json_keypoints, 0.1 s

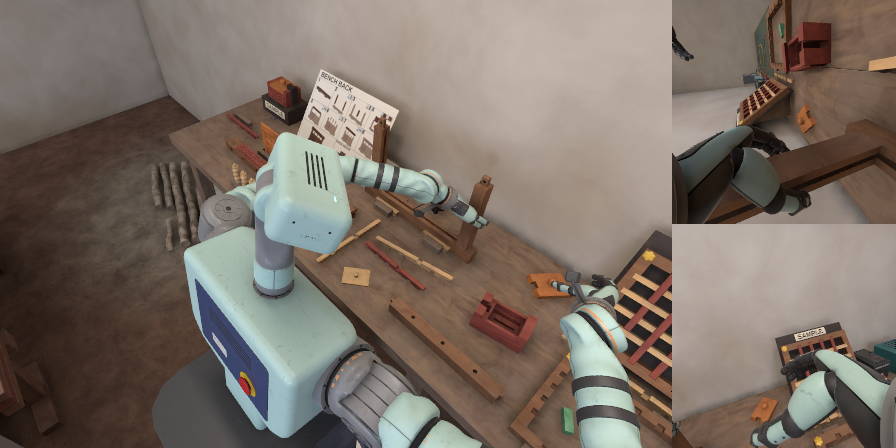R 537 -330 341, 47 67 -57, 82 -58 0, 70, tips 12 -2 105, 20 81 105, 5 81 105. L 708 -12 169, 75 -1 -67, -1 100 -2, 46, tips 13 -9 104, 20 -69 105, 6 -69 105. Base. Camera -130 -373 1001, 45 52 -72, 75 -66 0
{"right": {"points": [479.9, -410.1, 410.2, 500.1, -304.0, 341.2, 573.6, -356.1, 341.5], "thumb": [12.5, -2.1, 104.5], "index": [19.7, 80.6, 105.4], "middle": [5.4, 80.6, 105.4]}, "left": {"points": [618.7, -11.0, 249.3, 707.9, 21.4, 168.7, 708.5, -45.1, 170.1], "thumb": [13.1, -9.5, 104.3], "index": [20.0, -68.5, 105.3], "middle": [5.6, -68.6, 105.3]}, "base": [0.0, 0.0, 0.000]}

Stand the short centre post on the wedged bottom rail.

{"right": {"points": [479.8, -410.1, 410.1, 500.1, -304.0, 341.2, 573.6, -356.0, 341.5], "thumb": [12.6, -1.5, 104.4], "index": [19.6, 80.8, 105.4], "middle": [5.4, 80.8, 105.4]}, "left": {"points": [616.1, -10.7, 251.3, 705.6, 21.8, 170.9, 706.1, -45.1, 172.4], "thumb": [13.2, -9.7, 104.3], "index": [19.8, -69.0, 105.3], "middle": [5.6, -69.0, 105.3]}, "base": [0.0, -0.2, 0.000]}
